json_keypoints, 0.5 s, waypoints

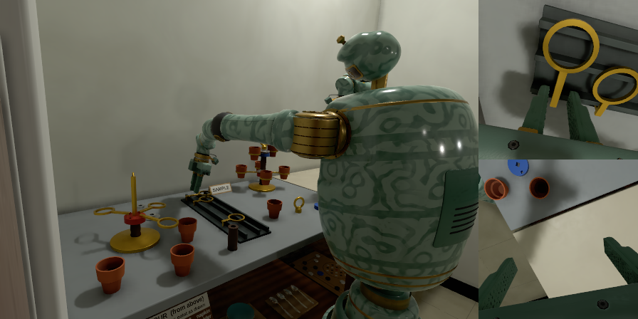R 453 -298 317, 1 0 -100, 100 0 1, 110. L 662 323 57, -3 24 -97, -99 -12 0, 24. Base. Camera -361 701 408, 85 -49 -20, -49 -87 4
{"right": {"points": [452.3, -298.2, 436.8, 388.4, -298.4, 316.2, 518.4, -298.1, 317.4]}, "left": {"points": [665.2, 293.3, 173.1, 639.7, 320.0, 56.8, 683.6, 325.4, 56.8]}, "base": [0.0, 0.0, 0.000]}

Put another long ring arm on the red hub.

{"right": {"points": [452.4, -298.3, 437.0, 388.5, -298.5, 316.4, 518.4, -298.2, 317.6]}, "left": {"points": [665.9, 295.7, 153.4, 641.1, 323.1, 37.2, 685.0, 328.2, 37.4]}}
